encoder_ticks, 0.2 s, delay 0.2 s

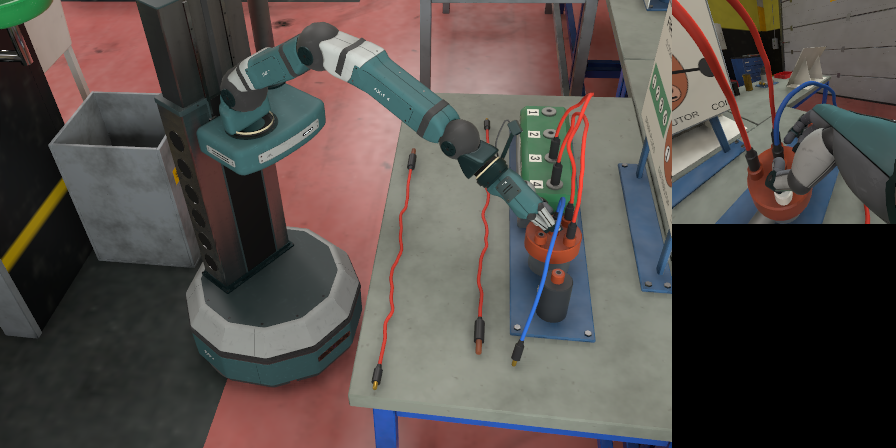R joints -3 49 62 10 56, 880 77 129, 49 53 -70, 78 -63 7, 15, tips 17 26 107, 17 68 108, 6 43 72. Torso joints 472. Base. Camera 1319 -860 1029, -56 49 -67, 71 70 -8
2016,2607,2752,2162,2688,15,17,26,107,17,68,108,6,43,72,472,0,0,2048

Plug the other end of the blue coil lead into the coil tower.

2035,2542,2836,2147,2690,13,17,27,106,17,67,108,6,43,74,472,0,0,2048
